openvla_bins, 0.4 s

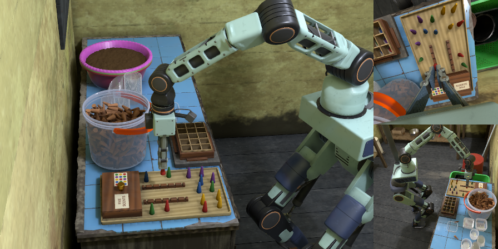R -72 111 1666, -3 84 54, 14 54 -83, 7. Base. Camera 1109, 3 -84 -54

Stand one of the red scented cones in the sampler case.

156 89 189 128 128 128 8 128 128 128
